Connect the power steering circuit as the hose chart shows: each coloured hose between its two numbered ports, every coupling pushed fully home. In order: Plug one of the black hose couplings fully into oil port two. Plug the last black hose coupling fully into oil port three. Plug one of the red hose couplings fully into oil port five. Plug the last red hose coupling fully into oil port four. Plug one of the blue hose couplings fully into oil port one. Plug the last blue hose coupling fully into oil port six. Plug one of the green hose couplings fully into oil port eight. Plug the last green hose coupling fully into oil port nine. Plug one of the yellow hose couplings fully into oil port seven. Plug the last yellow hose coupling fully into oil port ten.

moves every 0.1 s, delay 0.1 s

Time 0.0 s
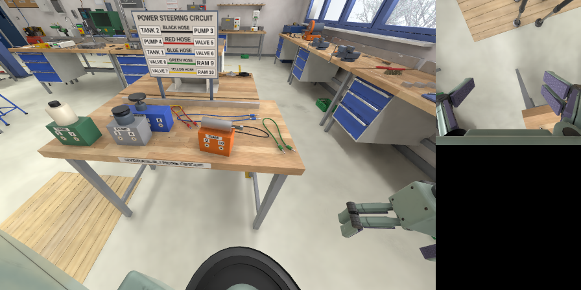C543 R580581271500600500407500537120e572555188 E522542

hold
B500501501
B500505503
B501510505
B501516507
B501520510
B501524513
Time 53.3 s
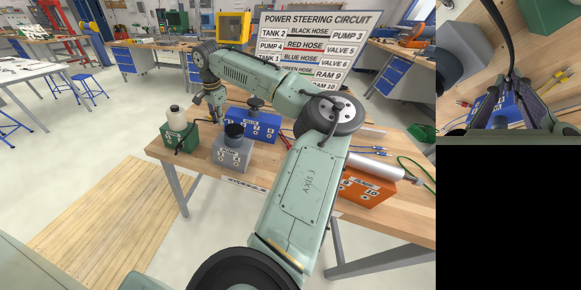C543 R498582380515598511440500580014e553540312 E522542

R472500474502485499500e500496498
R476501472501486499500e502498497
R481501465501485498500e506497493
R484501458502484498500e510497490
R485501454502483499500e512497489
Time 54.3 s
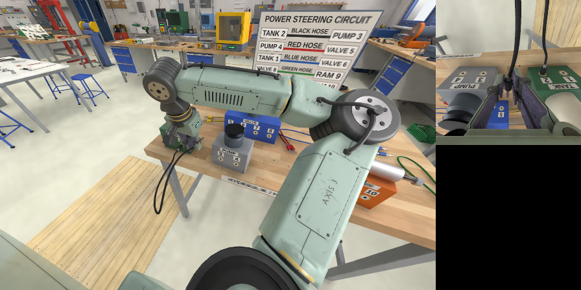C543 R479583342512596525409500542014e559536305 E522542

R523521469e525510481
R522531473499501500500e524513482
R518535479
R516532486
R512524496
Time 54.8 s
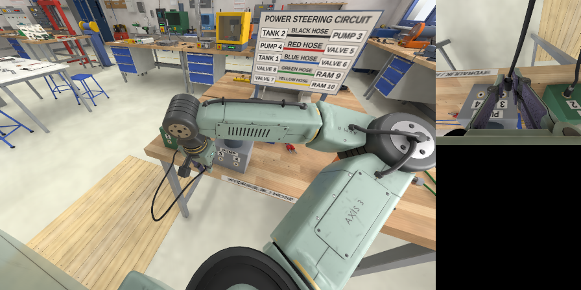C543 R490597328512596525409500542014e571542296 E522542

R507516504
R503508505
R501503503
hold
R500500500
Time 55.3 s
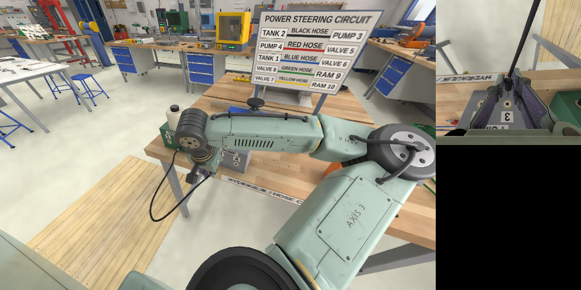C543 R493604328512596525410500543014e574547295 E522542

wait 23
R500500501
R501500502
R503499504500499499500
R504499505501499499500
R504499505501499499500
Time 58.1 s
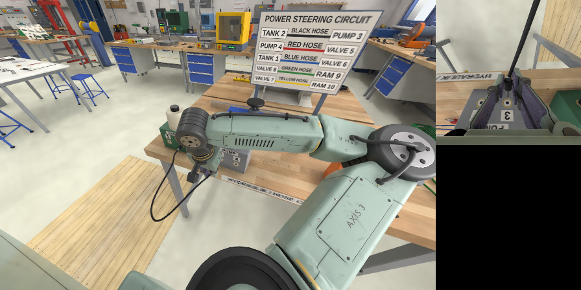C543 R494603330512596525409501542014e575547295 E522542

R503499504501499500500
R503498504501499500500
R503499505501499499500
R503499505
R502500505
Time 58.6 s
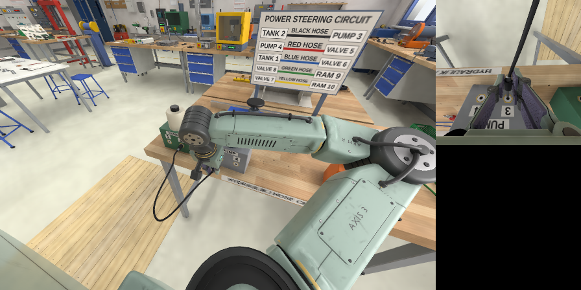C543 R495603332513595527408501540014e576547294 E522542

R503500505
R503500506
R502500505
R503501506
R503501505
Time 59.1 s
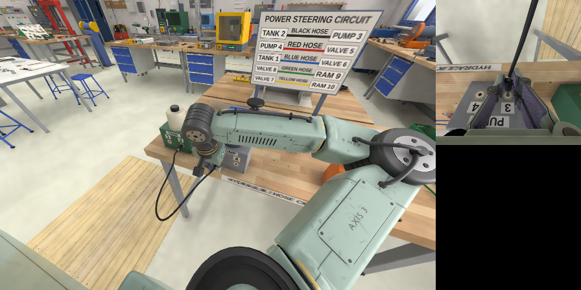C543 R497603335513595527408501540014e576548294 E522542

R503501505
R503501506
R503501507
R503501507
R503501507
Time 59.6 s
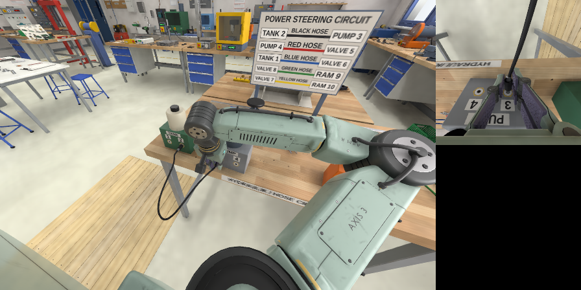C543 R498603338513595527408501540014e576549294 E522542

R504501508
R504501509e502499498
R504501509e501498498
R504501509
R504501509
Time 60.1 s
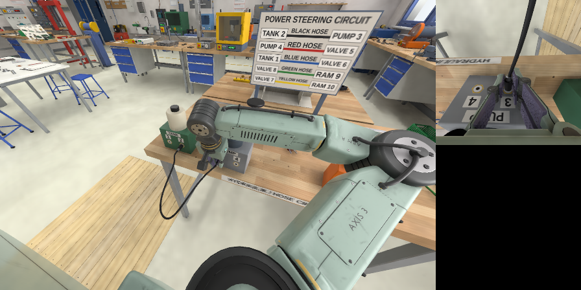C542 R499603340512596527408501540014e577549294 E522542

R504501508
R504501508501500500500
R500501501501500500500
hold
hold
